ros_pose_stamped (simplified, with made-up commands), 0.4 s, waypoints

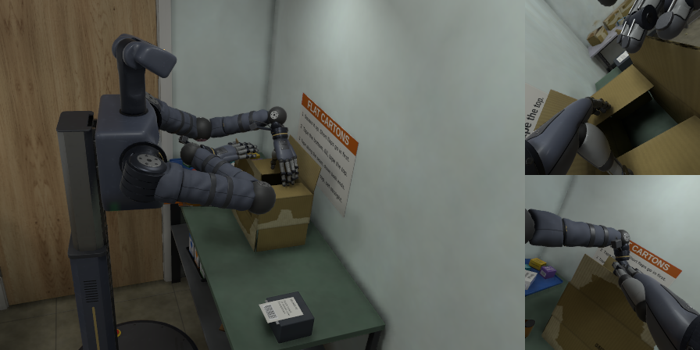R 377 164 290, 40 32 -86, 81 31 49, 29, tips 55 104 74, 27 143 97, 4 153 102, -18 145 97, -40 123 85. L 562 184 232, 0 -1 -100, -13 99 -1, 96, tips 15 17 120, 21 -111 121, 5 -111 123, -12 -113 118, -28 -110 98. Base. Camera 71 -1348 1153, 23 83 -50, 97 -22 8
right_pose: {position: {x: 0.3765, y: 0.1642, z: 0.2900}, orientation: {x: 0.530, y: 0.805, z: 0.254, w: 0.080}}
right_gripper: {position: 0.0293}
right_thumb: {thumb_x: 0.0551, thumb_y: 0.1039, thumb_z: 0.0743}
right_index: {index_x: 0.0267, index_y: 0.1434, index_z: 0.0970}
right_middle: {middle_x: 0.0040, middle_y: 0.1530, middle_z: 0.1016}
right_ring: {ring_x: -0.0179, ring_y: 0.1447, ring_z: 0.0969}
right_little: {little_x: -0.0396, little_y: 0.1229, little_z: 0.0854}
left_pose: {position: {x: 0.5623, y: 0.1838, z: 0.2318}, orientation: {x: 0.066, y: -0.998, z: 0.004, w: 0.001}}
left_gripper: {position: 0.0960}
left_thumb: {thumb_x: 0.0154, thumb_y: 0.0168, thumb_z: 0.1202}
left_index: {index_x: 0.0212, index_y: -0.1113, index_z: 0.1215}
left_middle: {middle_x: 0.0050, middle_y: -0.1108, middle_z: 0.1226}
left_ring: {ring_x: -0.0124, ring_y: -0.1129, ring_z: 0.1183}
left_little: {little_x: -0.0281, little_y: -0.1097, little_z: 0.0985}
base: {forward: 0.0000, left: 0.0000, turn_left: 0.000}

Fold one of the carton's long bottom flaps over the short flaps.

right_pose: {position: {x: 0.3756, y: 0.1807, z: 0.2743}, orientation: {x: 0.489, y: 0.823, z: 0.250, w: 0.146}}
right_gripper: {position: 0.0295}
right_index: {index_x: 0.0269, index_y: 0.1430, index_z: 0.0972}
right_middle: {middle_x: 0.0037, middle_y: 0.1536, middle_z: 0.1014}
right_ring: {ring_x: -0.0184, ring_y: 0.1452, ring_z: 0.0969}
right_little: {little_x: -0.0393, little_y: 0.1225, little_z: 0.0858}
left_pose: {position: {x: 0.5629, y: 0.1851, z: 0.2289}, orientation: {x: 0.067, y: -0.998, z: 0.002, w: 0.002}}
left_thumb: {thumb_x: 0.0148, thumb_y: 0.0177, thumb_z: 0.1198}
left_index: {index_x: 0.0211, index_y: -0.1104, index_z: 0.1214}
left_middle: {middle_x: 0.0045, middle_y: -0.1119, middle_z: 0.1226}
left_little: {little_x: -0.0280, little_y: -0.1099, little_z: 0.0984}
